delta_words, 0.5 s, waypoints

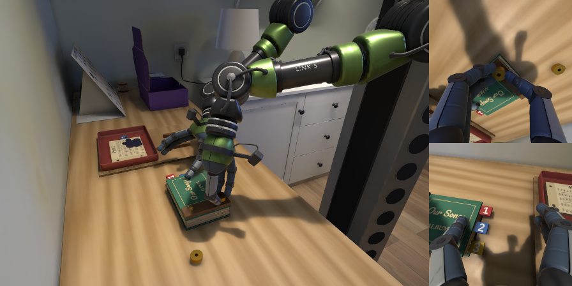R -100 371 586, -68 56 -48, -62 -9 78, 120, tips 0 -69 146, 12 68 147, -12 68 147. L 18 362 434, 4 100 7, -40 8 -91, 13, tips 0 15 145, 12 -15 145, -12 -15 146. Base. Camera 423, 1 47 88, 100 -2 0

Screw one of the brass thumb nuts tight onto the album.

R down 9 away 3 tipaway 3 cw 1 tipleft 1 close 14t500507501i500501500m500501500 L left 2 down 1 away 2 cw 51 tipleft 1 close 13t500487495i500513495m500509496 B500500500
